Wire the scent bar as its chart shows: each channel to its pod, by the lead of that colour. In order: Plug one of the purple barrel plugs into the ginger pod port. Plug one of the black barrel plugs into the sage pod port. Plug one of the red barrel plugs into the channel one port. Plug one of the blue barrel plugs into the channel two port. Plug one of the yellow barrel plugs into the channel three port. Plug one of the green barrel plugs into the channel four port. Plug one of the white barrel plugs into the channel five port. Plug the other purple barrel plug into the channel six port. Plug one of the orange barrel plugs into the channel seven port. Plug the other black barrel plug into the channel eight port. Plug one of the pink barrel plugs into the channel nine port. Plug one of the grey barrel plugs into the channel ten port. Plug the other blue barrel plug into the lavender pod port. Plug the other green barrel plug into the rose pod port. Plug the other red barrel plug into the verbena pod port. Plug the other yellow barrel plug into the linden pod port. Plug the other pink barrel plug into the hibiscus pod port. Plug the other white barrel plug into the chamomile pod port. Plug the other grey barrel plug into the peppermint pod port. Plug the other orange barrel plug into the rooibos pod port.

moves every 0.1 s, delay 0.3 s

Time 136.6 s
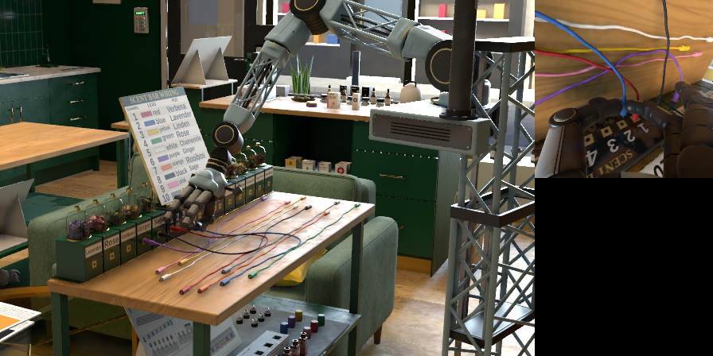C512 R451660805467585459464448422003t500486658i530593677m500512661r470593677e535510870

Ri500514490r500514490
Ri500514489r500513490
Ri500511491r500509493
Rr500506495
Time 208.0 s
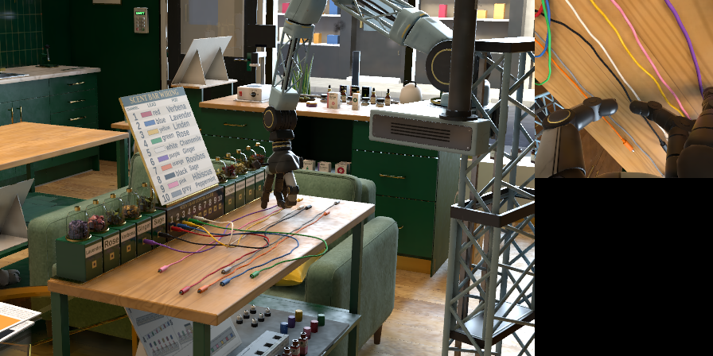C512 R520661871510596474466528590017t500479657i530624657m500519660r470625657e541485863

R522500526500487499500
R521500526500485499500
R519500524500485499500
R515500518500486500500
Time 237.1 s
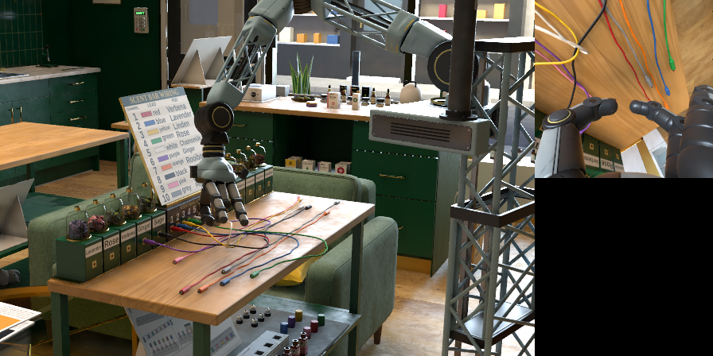C512 R469646759503596472553475419018t500478658i530616664m500519660r470624657e520494836

R499501442503482506500i500505496
R501505443503482507500i500505496
R500507445502482507500
R501509451501485506500
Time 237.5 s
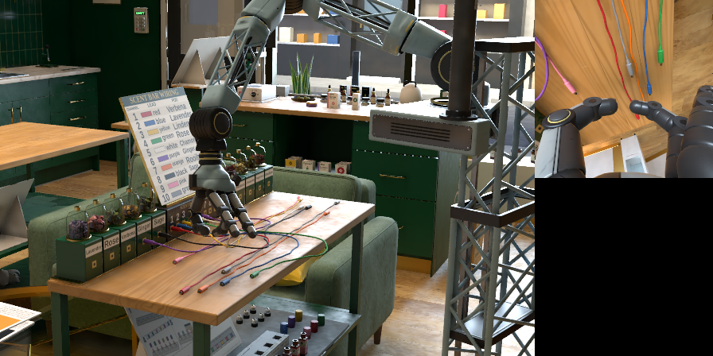C512 R468646739502597477572483433018t500478658i530620661m500519660r470624657e515493821

R500511459501489504500i500502498
R501511469500493503500
R501511478500496502500
R501507489
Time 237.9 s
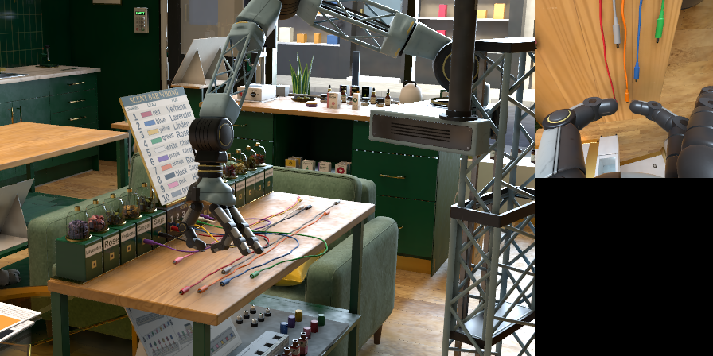C512 R468650716499598480587491452018t500478658i530623659m500519660r470624657e509498799

R500502496
hold
hold
hold
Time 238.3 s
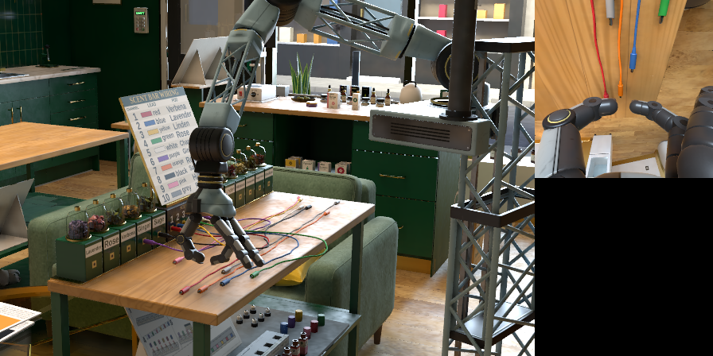C512 R469653710498598480589493455018t500478658i530623659m500519660r470624657e508500793

R499512498500499500500t500503500i500502498m500497500
R498525497500498500500t500504498i500501499m500494497r500498502
R498535496499498500500t500501500i500502498m500499500r500501500
R497534497499499501500t500501499m500497499r500500501
R499527500t500506498i500499500m500491496r500496504
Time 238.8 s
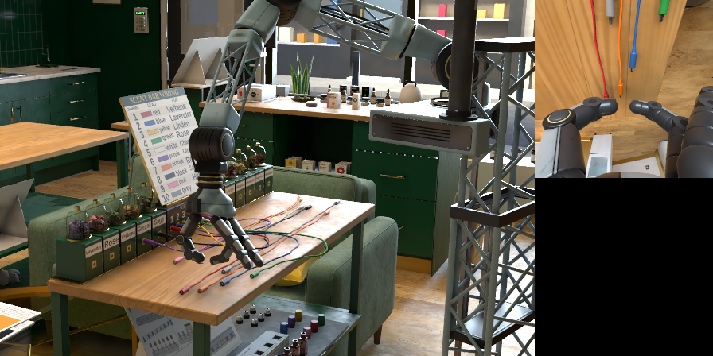C512 R469656709498598480590493456015t500480658i530622659m500518660r470624657e507504792

R500519500t500499500i500503497m500499500r500500499
R500510500t500500501i500505496m500503502r500502498
Ri500508493m500505503
Rt500499502i500505496m500504502
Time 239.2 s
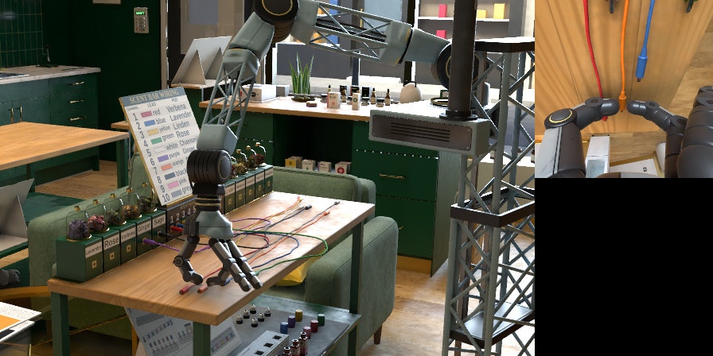C512 R468668708498598479590493458006t500483657i530619662m500511657r470622659e505513789

Ri500501499m500502501
Rt500498502
Rt500502502m500497500
R502503502t500504501m500495500
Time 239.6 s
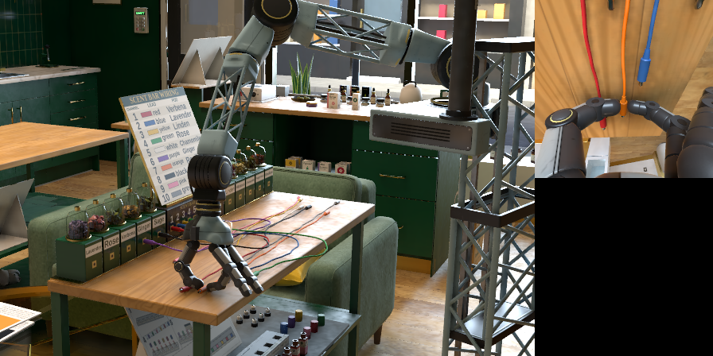C512 R467669708497598479590494458010t500483656i530625657m500516660r470625656e505513788

hold
Rt500501500m500496498r500499501
Rt500507496i500496504m500486492r500494505
Rt500513493i500493506m500478486r500493506
